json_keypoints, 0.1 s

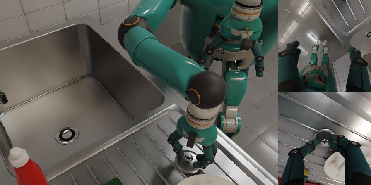R 625 -133 304, 0 -1 -100, 29 96 -2, 29, tips 0 -24 146, 12 22 147, -12 22 147. L 436 -58 451, 0 0 -100, 0 -100 0, 126, tips 0 75 145, 12 -74 147, -12 -74 147. Camera 1018 -193 912, -69 -12 -71, -17 99 0
{"right": {"points": [625.2, -131.5, 424.2, 617.7, -156.5, 304.6, 631.8, -110.0, 303.8], "thumb": [0.0, -23.7, 145.7], "index": [11.5, 22.1, 146.9], "middle": [-11.5, 22.0, 146.9]}, "left": {"points": [435.5, -58.0, 570.6, 435.5, -131.1, 450.6, 435.5, 15.0, 450.6], "thumb": [0.0, 75.1, 145.4], "index": [11.5, -74.0, 146.6], "middle": [-11.5, -74.0, 146.6]}}

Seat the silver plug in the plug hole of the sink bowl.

{"right": {"points": [625.1, -131.6, 424.2, 619.0, -152.0, 304.5, 630.3, -114.5, 303.9], "thumb": [0.0, -18.7, 145.6], "index": [11.5, 16.1, 146.9], "middle": [-11.5, 16.0, 146.9]}, "left": {"points": [435.5, -58.0, 570.6, 435.5, -131.0, 450.6, 435.4, 15.1, 450.6]}}
